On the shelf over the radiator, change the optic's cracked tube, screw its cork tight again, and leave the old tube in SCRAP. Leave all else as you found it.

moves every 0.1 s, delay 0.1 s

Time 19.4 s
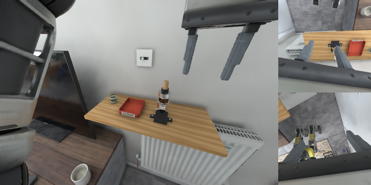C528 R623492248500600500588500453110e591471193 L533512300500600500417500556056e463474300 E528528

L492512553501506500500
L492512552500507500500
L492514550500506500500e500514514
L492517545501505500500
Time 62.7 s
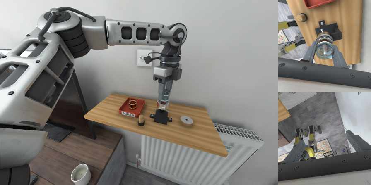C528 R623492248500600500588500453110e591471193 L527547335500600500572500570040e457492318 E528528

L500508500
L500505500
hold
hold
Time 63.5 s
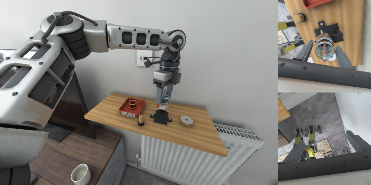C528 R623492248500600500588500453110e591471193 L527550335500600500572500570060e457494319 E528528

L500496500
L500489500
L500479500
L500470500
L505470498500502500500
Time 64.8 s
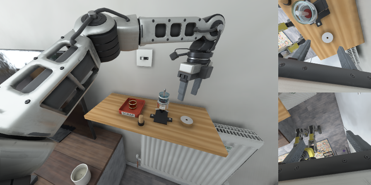C528 R623492248500600500588500453110e591471193 L549545329499600500587501550072e479495315 E528528

L508546498500502499500
L504539499500501500500
L501528500
L500515500
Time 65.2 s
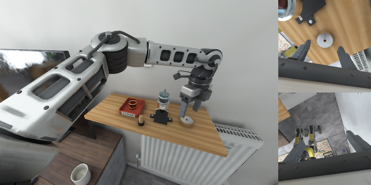C528 R623492248500600500588500453110e591471193 L554564328500600500589500546072e483503317 E528528

hold
L500501500
hold
hold
L500507500
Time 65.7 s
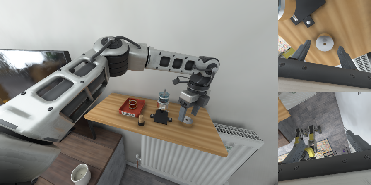C528 R623492248500600500588500453110e591471193 L554568328500600500589500545072e483505318 E528528

L500513500
L500516500e502504501
L501515500e502503500
L501509499
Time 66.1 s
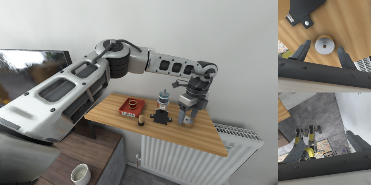C528 R623492248500600500588500453110e591471193 L554573328500600500589500546072e483506319 E528528

L500503500
hold
L500500500500500500460
L500500500500500500460
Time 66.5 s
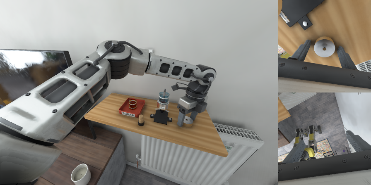C528 R623492248500600500588500453110e591471193 L554575328500600500589500545072e484507319 E528528

L500500500500500500460
L500500500500500500490
L500500500500500500490
L500500500500500500490
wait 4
L500492500
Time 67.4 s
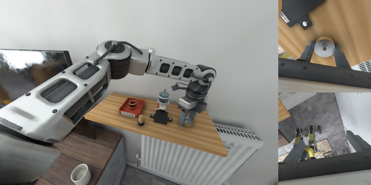C528 R623492248500600500588500453110e591471193 L554575328500600500589500545050e484507319 E528528

L500483500
L500470500
L498459500
L496453501500499500500
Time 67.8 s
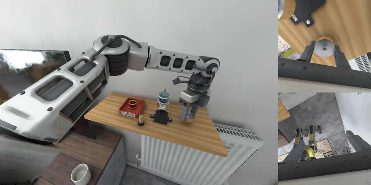C528 R623492248500600500588500453110e591471193 L554566328500600500589500545050e483504318 E528528

L494452502500498500500
L490452503500496500500
L486453504500495500500
L479457505500493500500
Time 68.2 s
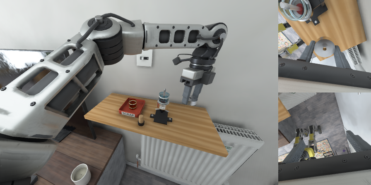C528 R623492248500600500588500453110e591471193 L550545329500600500587500549050e480496314 E528528

L472463507500491500500
L464474510500489500500
L459485511500487500500
L463499510500489501500
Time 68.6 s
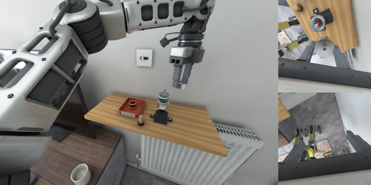C528 R623492248500600500588500453110e591471193 L537531332501600501579499561050e470489314 E528528

L473509508499492501500
L486514504499495500500
L495514502500498500500
L499509500
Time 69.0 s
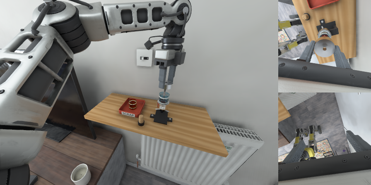C528 R623492248500600500588500453110e591471193 L527534335500600500572500570050e458489316 E528528

hold
hold
hold
L500503500
L501507500
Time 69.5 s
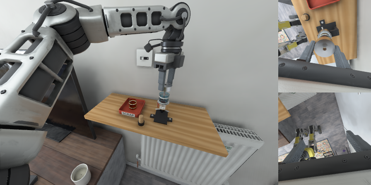C528 R623492248500600500588500453110e591471193 L527536335500600500572500570050e458490316 E528528

L501509500
L500509500e499500500
L499509500
L500509500
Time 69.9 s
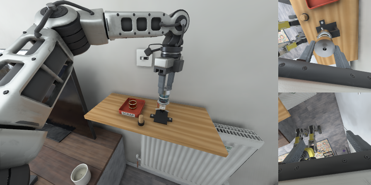C528 R623492248500600500588500453110e591471193 L527540335500600500572500570050e458490317 E528528

L500509500
L500508500
hold
hold
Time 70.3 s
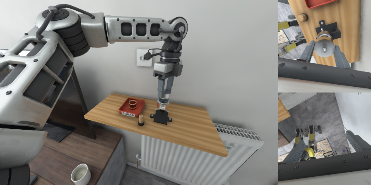C528 R623492248500600500588500453110e591471193 L527543335500600500572500570050e457491318 E528528

L500501500500500500518
hold
hold
hold
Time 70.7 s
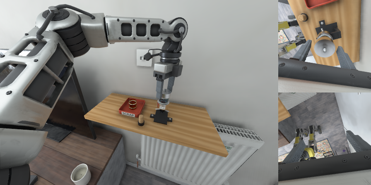C528 R623492248500600500588500453110e591471193 L527544335500600500572500570068e457492318 E528528

L500499500
L500493500
L500485500
L497480499500501500500
L492479497500503500484
